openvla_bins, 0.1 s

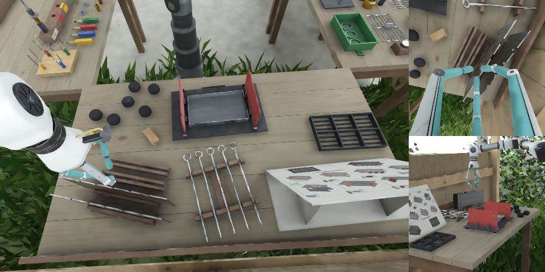R -252 95 523, 3 45 89, -21 88 -43, 22, tips 0 -17 200, 16 9 200, -16 9 200. Base. Camera 697, -4 -45 -89

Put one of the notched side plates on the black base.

128 136 130 128 128 128 33 128 128 128 128 128 128 128 128 128 128 128 128
